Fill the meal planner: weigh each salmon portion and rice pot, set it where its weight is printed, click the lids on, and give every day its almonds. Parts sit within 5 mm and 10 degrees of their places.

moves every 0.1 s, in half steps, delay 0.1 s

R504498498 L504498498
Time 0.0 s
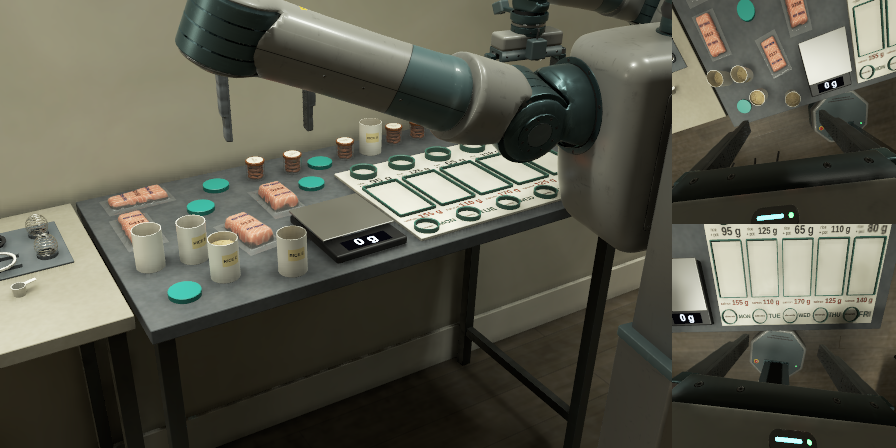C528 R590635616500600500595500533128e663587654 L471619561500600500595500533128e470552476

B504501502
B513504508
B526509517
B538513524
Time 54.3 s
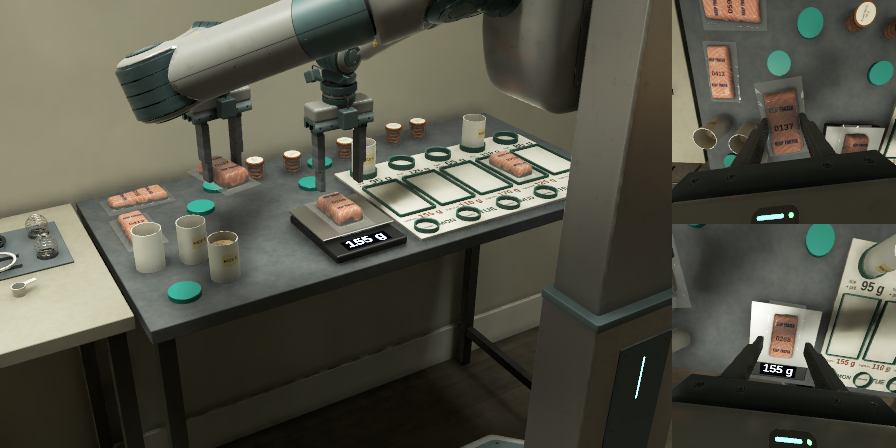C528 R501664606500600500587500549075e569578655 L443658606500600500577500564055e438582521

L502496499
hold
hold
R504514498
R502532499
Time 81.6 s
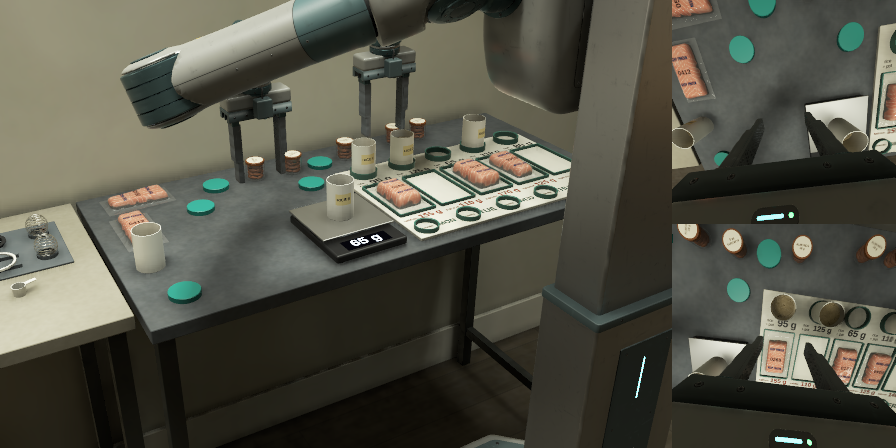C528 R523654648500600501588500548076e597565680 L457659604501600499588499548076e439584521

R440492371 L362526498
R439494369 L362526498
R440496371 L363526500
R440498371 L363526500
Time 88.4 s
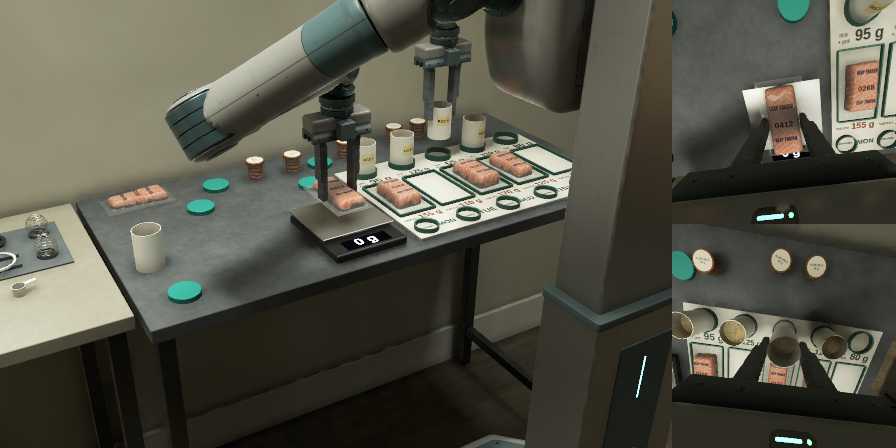C528 R562663692500600500588500548054e642567691 L501670606499600500587500549055e450606538

hold
R501506497
R502500499
hold
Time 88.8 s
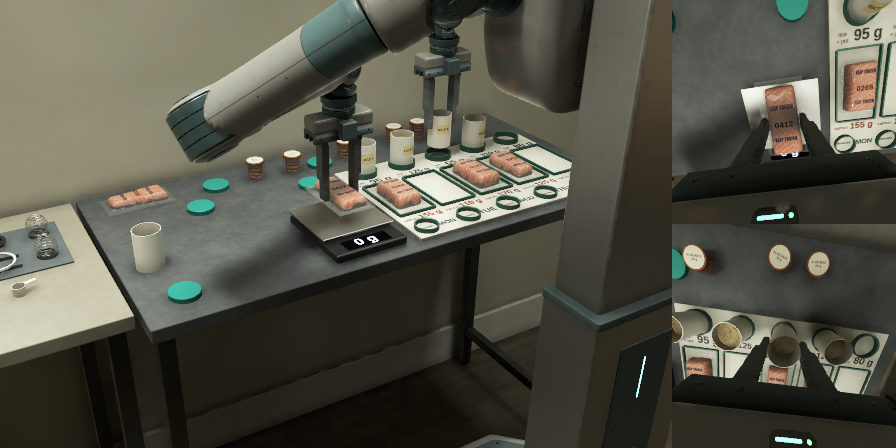C528 R562665692500600500588500548054e642568691 L501670606500600500587500549055e450606538

hold
hold
L501498497
R500496496 L500500496
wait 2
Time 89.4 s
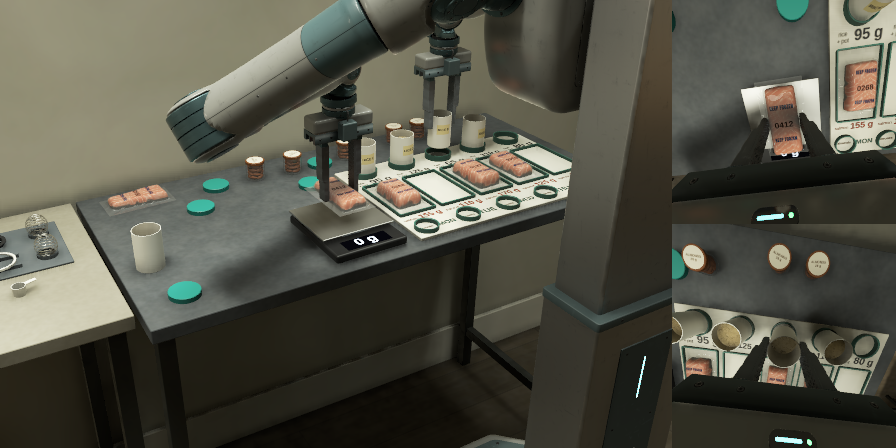C528 R562665692500600500588500548054e642568691 L501670605500600500587500549055e450606538

hold
hold
R500510500e491502500 L501516497
R500522500 L501534497
R500534500 L501548497
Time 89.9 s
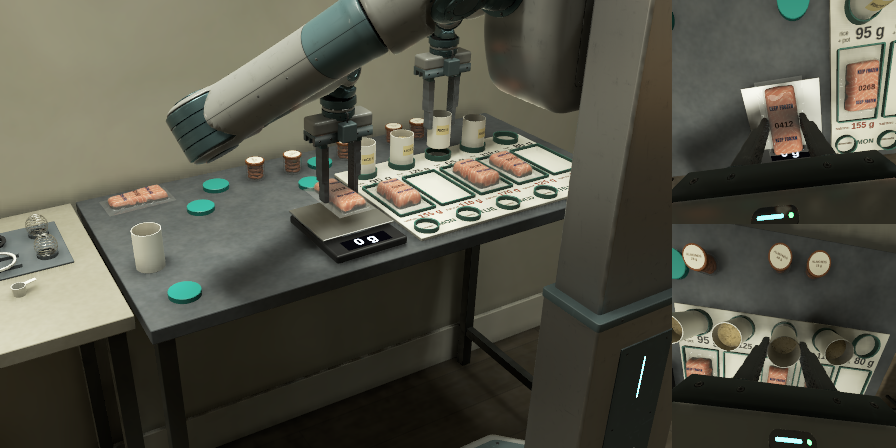C528 R561667692500600500588500548054e641569691 L501672605500600500587500549055e450607537

R502536499 L502546499
R502532499 L504532498
R502524499 L502516499500500500521
R502516499
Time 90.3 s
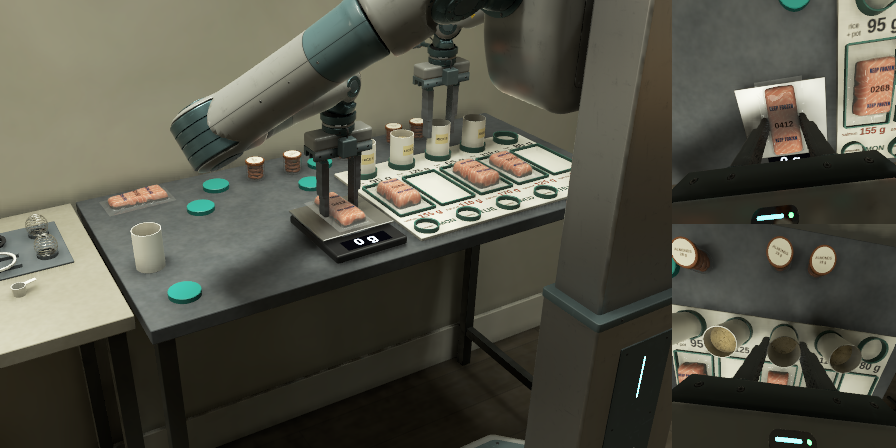C528 R561672692500600500588500548054e640572690 L501679605500600500587500549073e452609536

hold
hold
R502502499500500500514
hold
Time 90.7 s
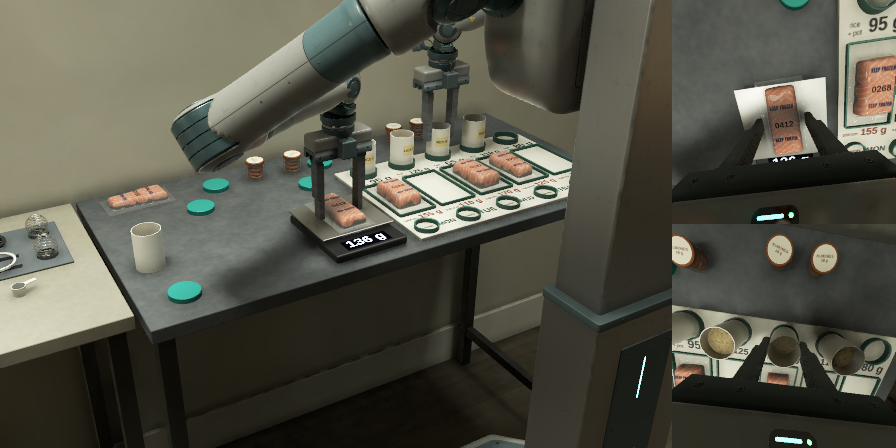C528 R561673692500600500588500548055e640572690 L501679605500600500587500549076e452609536

hold
hold
L504494498
L503478496
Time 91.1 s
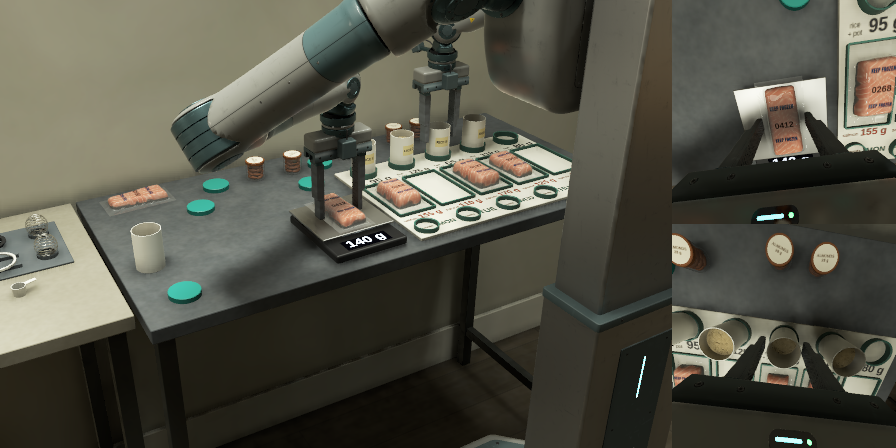C528 R561674692500600500588500548068e640573690 L501679605500600500587500549076e452609536

R502494499 L501458497
R502478499 L499438498e484472512
R501458497 L492426497
R501436497 L469430486
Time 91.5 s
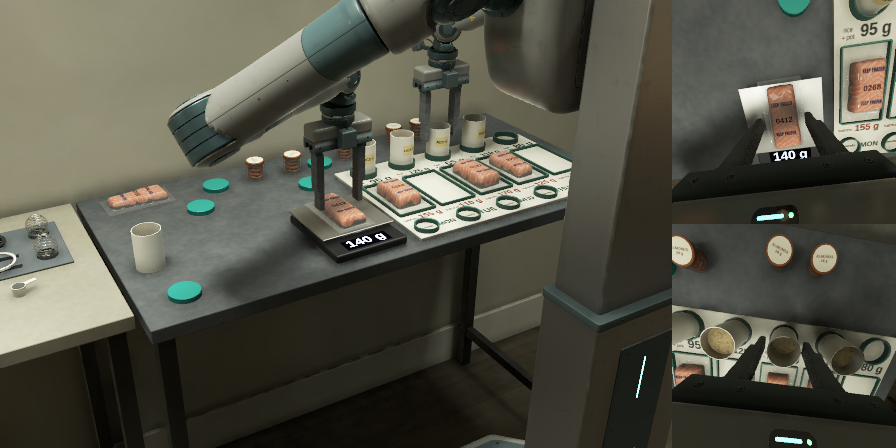C528 R561672692500600500588500548068e640572690 L501672605500600500587500549076e450607537

R498428490 L439440473
R482430471 L409454461
R463442444500500500503 L385466452
R443458416 L372476447500502500500
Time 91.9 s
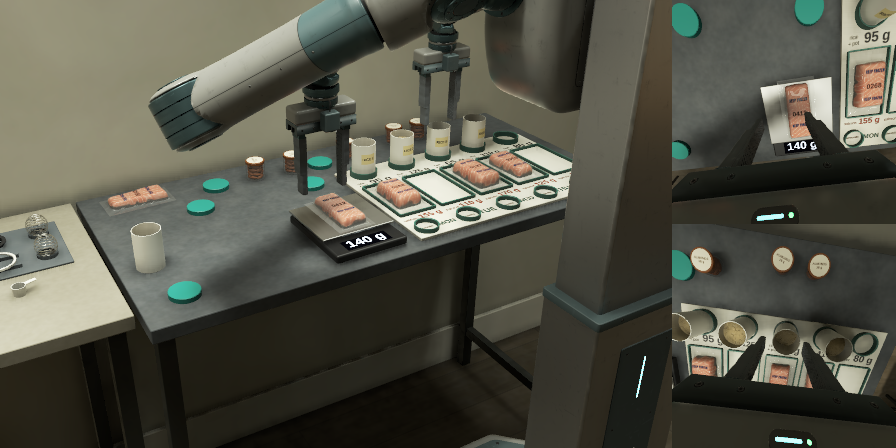C528 R559660688500600500588500548068e640565691 L488662600500600500587500549076e443595528

R430468398500500500504 L366484445
R421480387 L367488447
R419486383500498500500 L367490447
R419492383e393508479 L369492446
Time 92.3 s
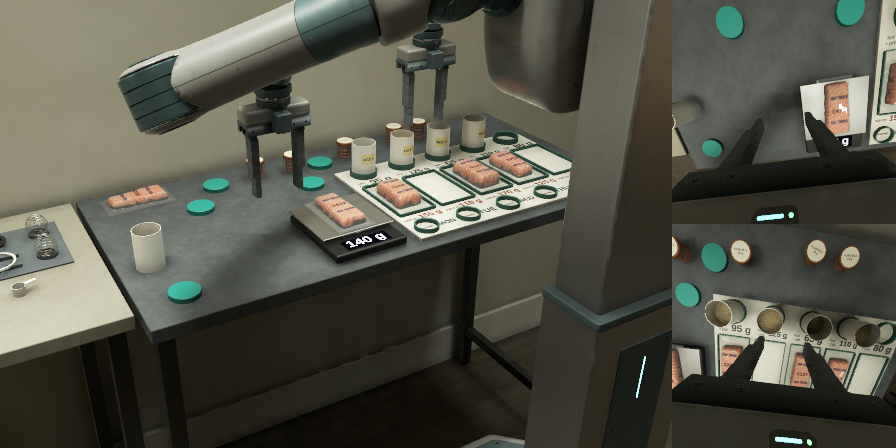C528 R546656671500600500588500548072e626565690 L466660591500600500587500548076e439582511

R421494382498498501504 L369492446
R421498382 L368494444
R421500382 L366496445
R421502382 L366498445501502502500
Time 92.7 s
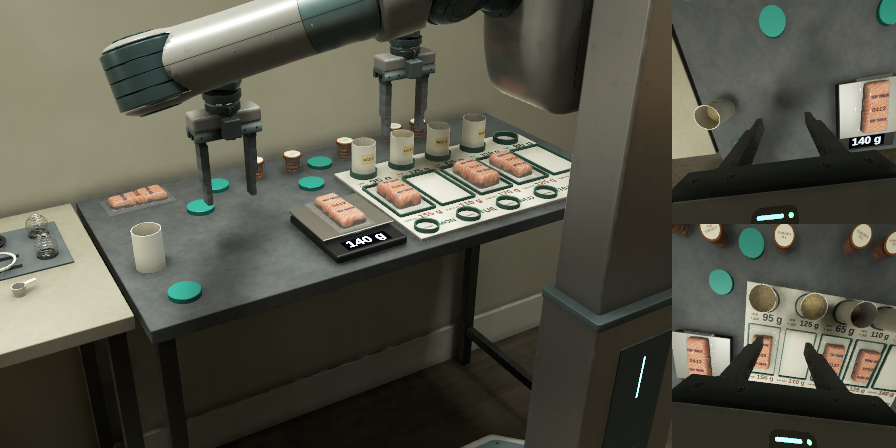C528 R535656654500600500587500548076e613566686 L447660583500600500587500548076e439574502

R421504382 L367500447
R421506382 L369500446
R419508383 L376500447
R419510383500498500500 L396500456
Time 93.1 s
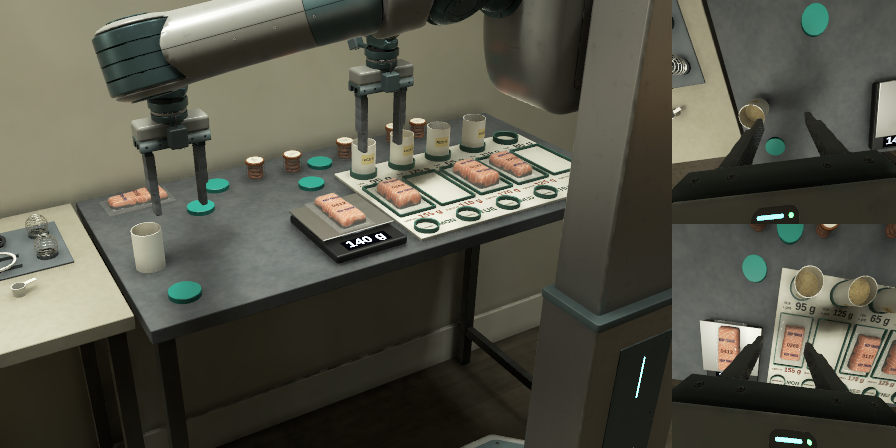C528 R520657632500600500587500548076e591571675 L422661573501600500588499548076e439565494

R419514383 L422500466
R422518384 L455498479
R427522391
R441524411 L496496497
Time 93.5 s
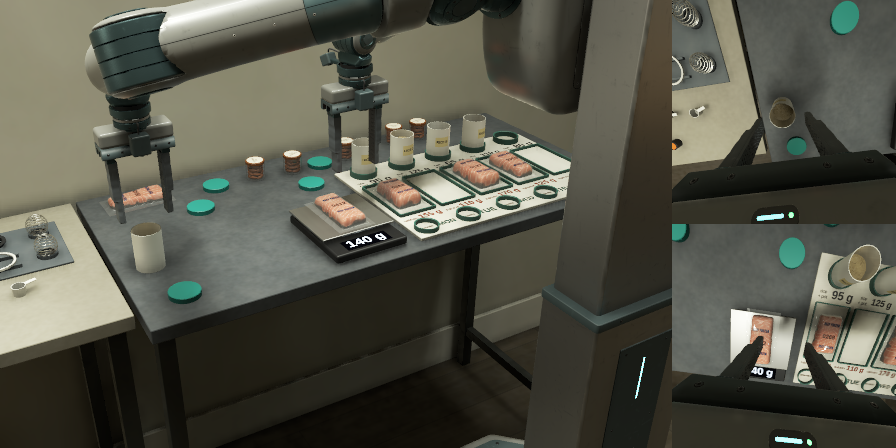C528 R506660614501600500587499549076e574575662 L412661569500600500588500548076e439564493

R459524435
R479518464
hold
hold
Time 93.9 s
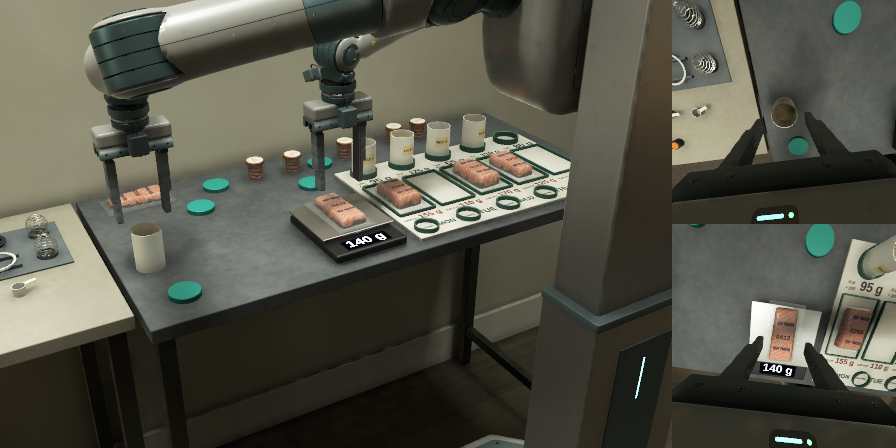C528 R501664605501600500587500549076e568577654 L411661569500600500588500548076e439564493

hold
hold
R501498497
R502508499 L501506497
R502524499 L502518499
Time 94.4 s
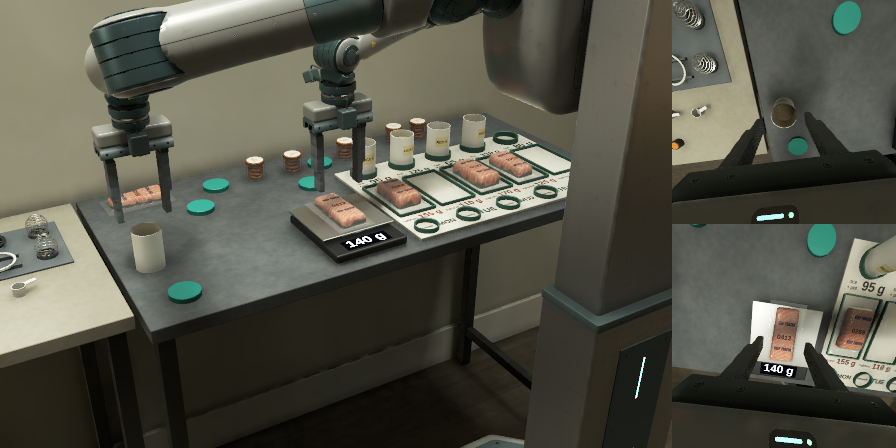C528 R501664605500600500587500549076e568578654 L411661569500600500588500548076e439564493

R503546501 L502540499
R503566501 L503562501e498528523
R503570501 L502570499e498532525
R503560501 L502564499
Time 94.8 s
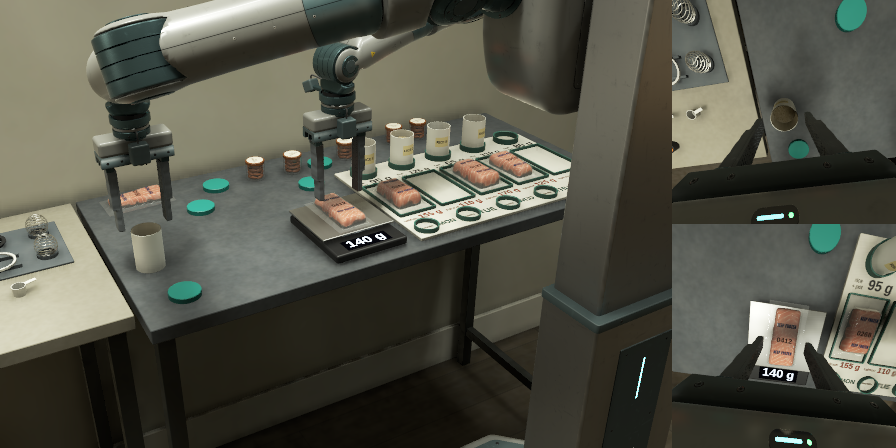C528 R501672605500600500587500549076e568583652 L411668569500600500588500548076e439568496

R503540501 L504544498
R504520498 L504524498
hold
hold
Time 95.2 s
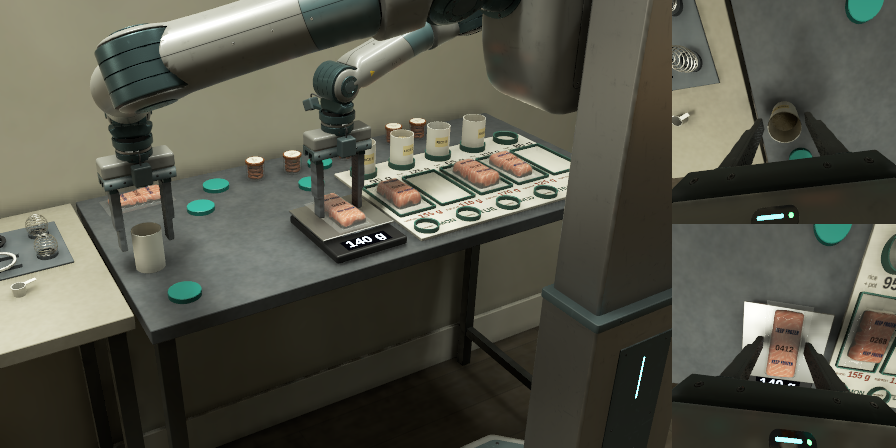C528 R501679605500600500587500549076e569586651 L411676569500600500588500548076e439571497

hold
R503498501500500500460 L502496499500500500471
R503498501500500500460
R502498499500500500460
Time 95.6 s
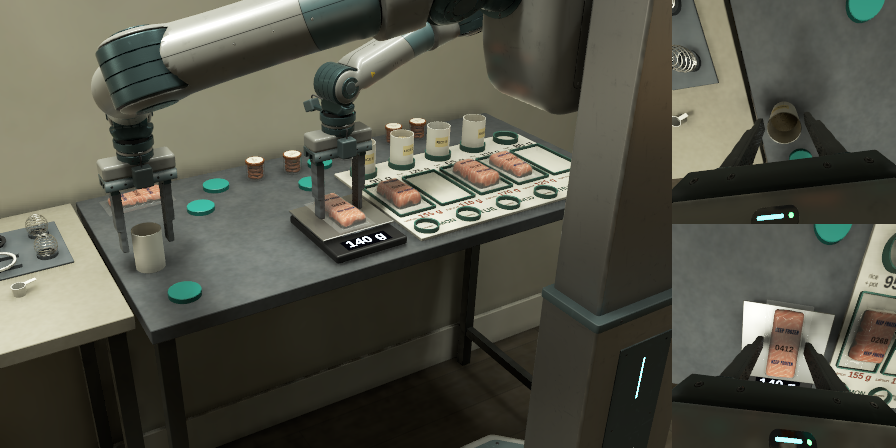C528 R501679605500600500587500549057e569586651 L411676569500600500588500548054e439571497

hold
hold
L502496499500500500493
L502494499
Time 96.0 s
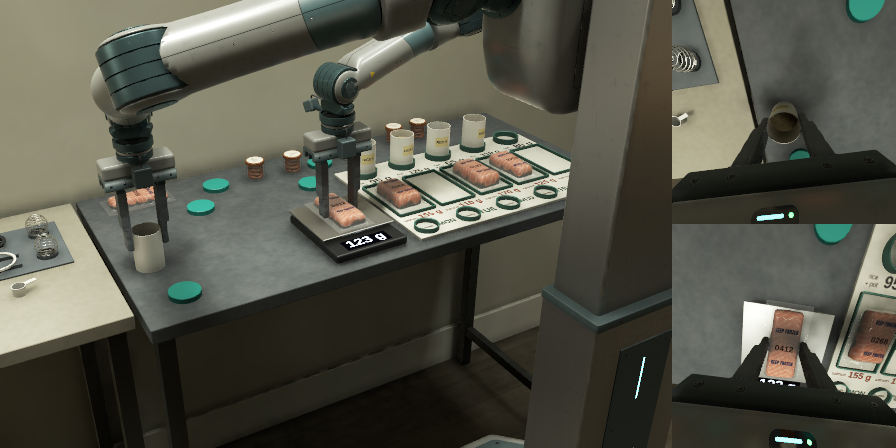C528 R501679605500600500587500549055e569586651 L411676569500600500588500548054e439571497

L504480500
R504496498 L510464502
R504484500 L534450511
R507472501 L563446521
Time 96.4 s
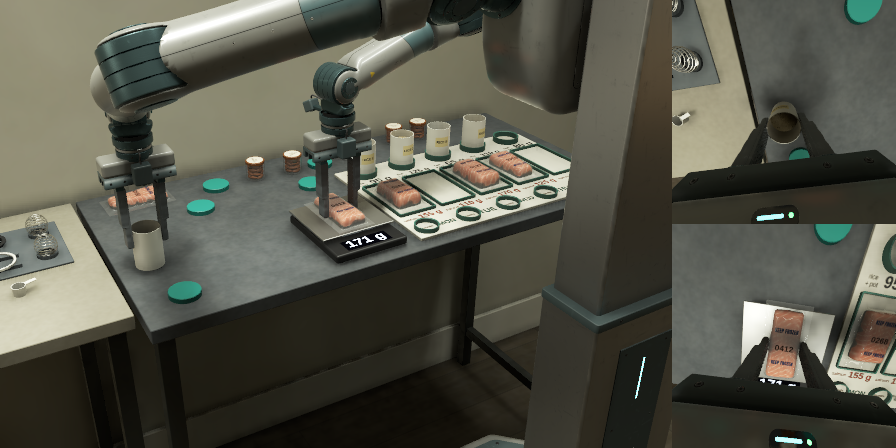C528 R501679605500600500587500549055e569586651 L412673569500600500588500548054e439569496

R524458513 L595452533
R545454525 L619458542
R576456544 L633466548
R598462558 L638472550
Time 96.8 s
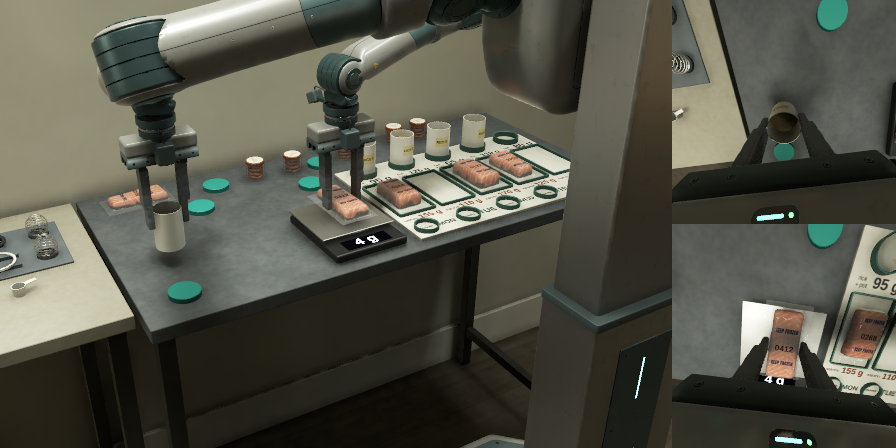C528 R505673608500600500587500549055e573582658 L426666575500600500588500548054e439568496

R614470568 L638478550
R622474571 L640482549
R623480570 L638486550
R623484570 L640488549
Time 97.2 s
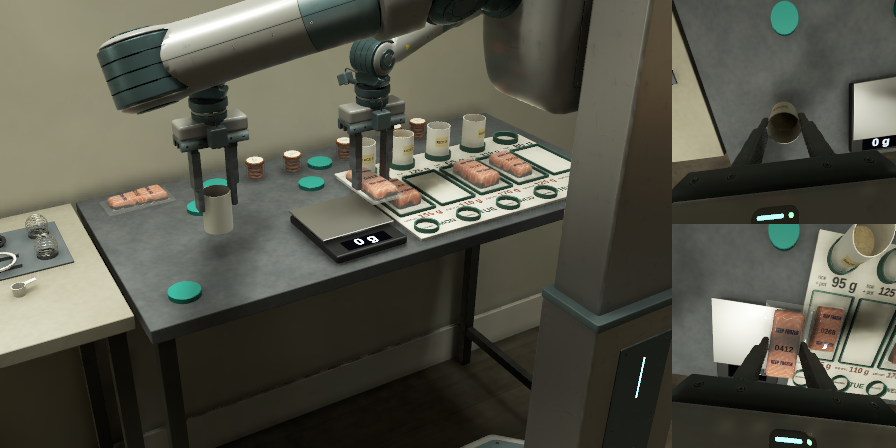C528 R520668618499600500587501549055e584578669 L446662583500600500588500548054e439573501

R622486573 L640488549
R624488572 L640490549e509566586
R624490572500502500500 L638490550e514570597
R624492572 L639492552e520572605
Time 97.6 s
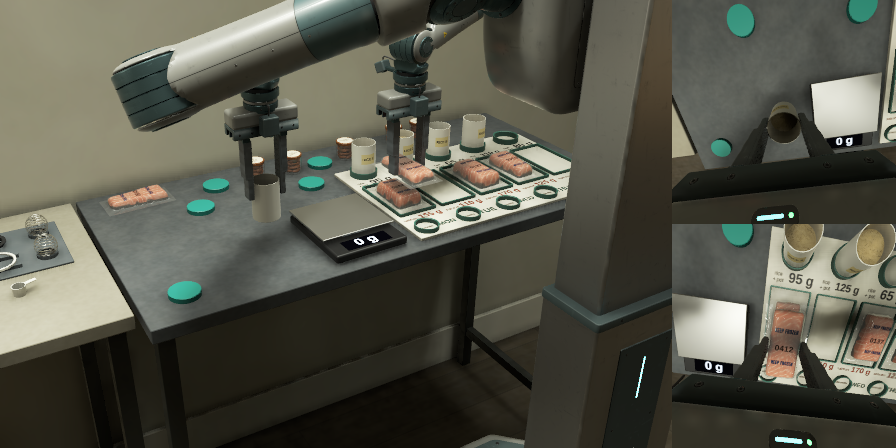C528 R539666630500600500587500549055e603575681 L468661591500600500588500548054e439583512

R624494572 L640492549
R624494572 L633492548
R624496572 L613494538
R622496573 L584496529
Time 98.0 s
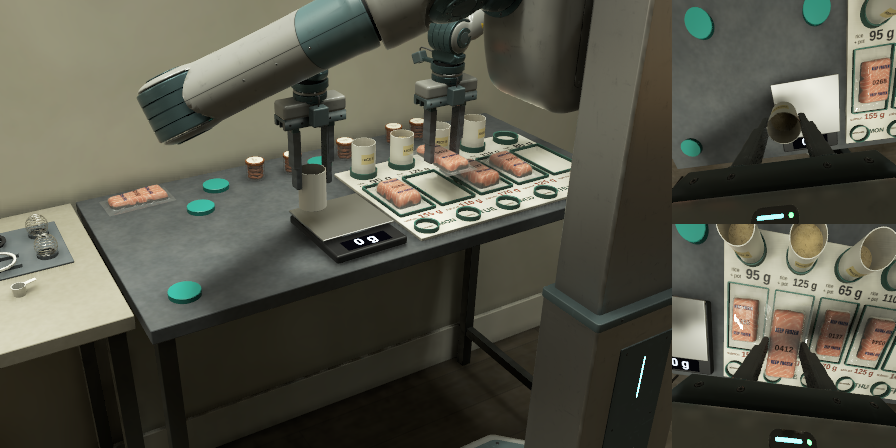C528 R562665644499600500587501549055e632570690 L493660601500600500588500548054e445598534

R623498570 L552498518
R623500570
R623502570e640472492
R622504573e634472484
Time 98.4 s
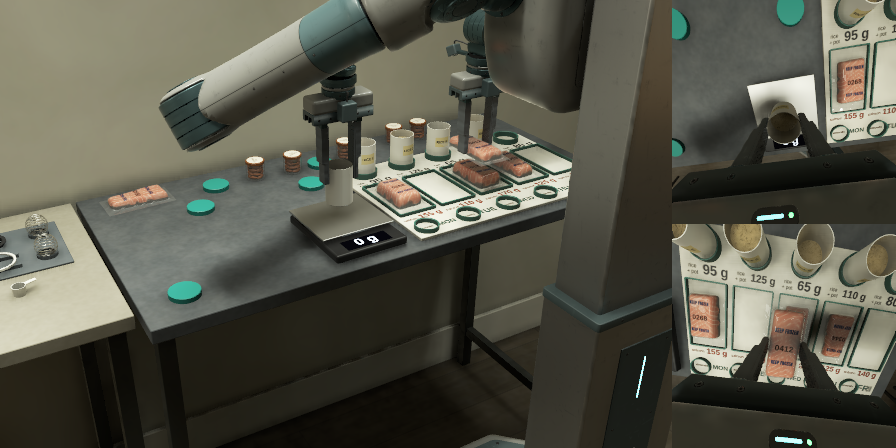C528 R581665656499600500587501549055e656566691 L501660604500600500588500548054e447602540

R622506573501502497500e631472479
R622508571e628476471
R622512571e619476467
R620516572e612482461
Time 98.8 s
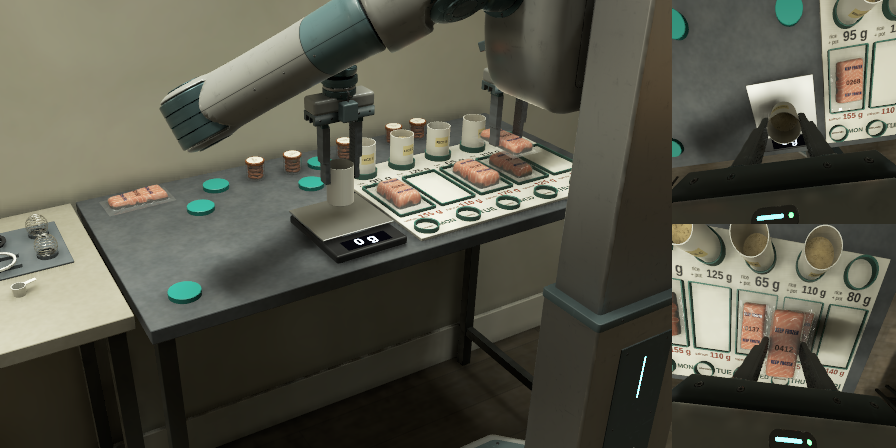C528 R601667669500600500588500548055e678562686 L501660604500600500588500548054e447602540

R617522571e604486458
R610530566e590490460
R587534550
R562536533
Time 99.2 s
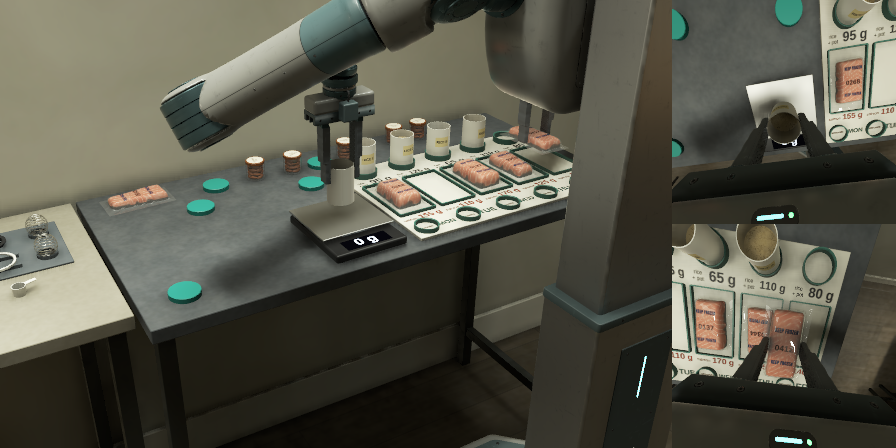C528 R620671681500600499588500548055e694560680 L502660604500600500588500548054e447602540

R533524518
hold
R504502500
hold
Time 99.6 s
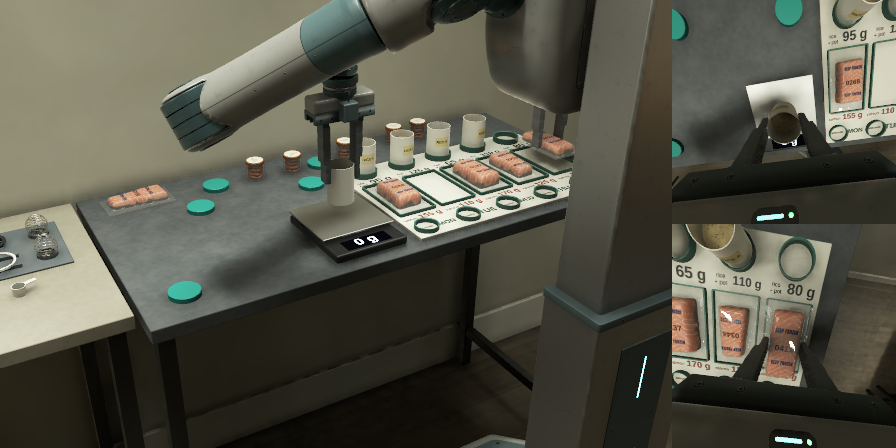C528 R625675684500600500588500548055e696561679 L502660604500600500588500548054e447602540

hold
hold
hold
R499510498 L500516496
R498524496 L499532494
